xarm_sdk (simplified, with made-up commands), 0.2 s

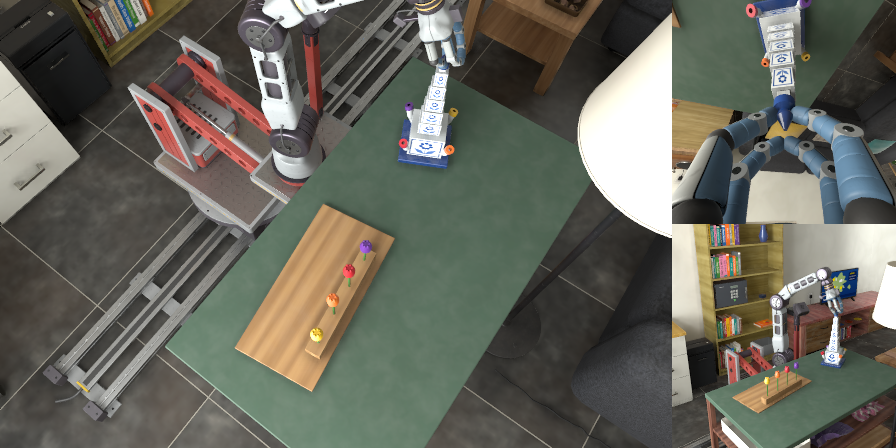R 673 149 1200, 41 15 -90, -33 94 1, 11, tips 18 -12 146, 18 15 147, -18 6 145, -18 -6 145. Base. Camera 973 -659 2158, -26 32 -91, 81 59 -2
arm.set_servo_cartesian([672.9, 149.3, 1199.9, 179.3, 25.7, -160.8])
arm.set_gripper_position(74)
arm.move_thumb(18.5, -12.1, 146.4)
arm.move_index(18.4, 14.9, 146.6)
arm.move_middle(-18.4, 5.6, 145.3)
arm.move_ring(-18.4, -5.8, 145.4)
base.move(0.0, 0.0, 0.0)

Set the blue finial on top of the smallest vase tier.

arm.set_servo_cartesian([672.8, 149.3, 1194.8, 179.3, 25.7, -160.7])
arm.set_gripper_position(0)
arm.move_thumb(18.5, -3.1, 142.6)
arm.move_index(18.4, 0.8, 140.6)
arm.move_middle(-18.4, -5.1, 140.0)
arm.move_ring(-18.4, 5.2, 140.1)
